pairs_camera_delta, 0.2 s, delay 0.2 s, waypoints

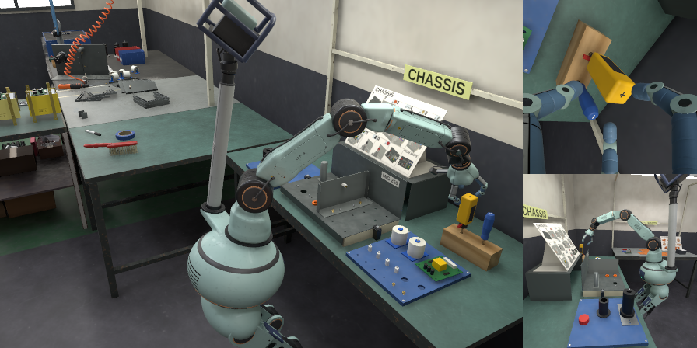R 707 66 1479, 42 65 63, 74 -65 19, 62, tips 0 -43 146, 32 18 146, -32 18 146. Base. Camera 961, 0 -89 -45

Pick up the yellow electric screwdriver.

position x=+6 y=+12 z=+11 grip=+4 thumb thumb_x=+0 thumb_y=+3 thumb_z=+0 index index_x=+4 index_y=+3 index_z=+1 middle middle_x=-4 middle_y=+2 middle_z=+1 | base forward=+0 left=+0 turn_left=+0.0
